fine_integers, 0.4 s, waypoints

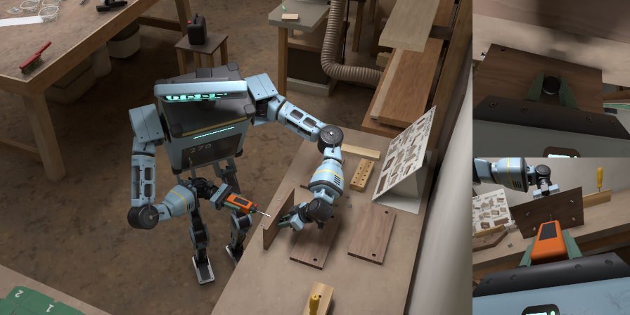R 322 42 843, 78 63 0, 63 -78 -2, 42. L 476 168 842, -53 -44 -72, 64 -77 0, 30. Base. Camera 1560 -361 2312, -70 22 -68, 35 94 -5
32218,4164,84285,-18249,-6275,-18222,4183,47607,16763,84243,25382,9197,-10231,3034,0,0,0

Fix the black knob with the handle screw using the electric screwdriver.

32684,4457,84401,-18177,-6265,-18286,3185,47154,16301,84288,25315,9075,-10432,44,4,14,1
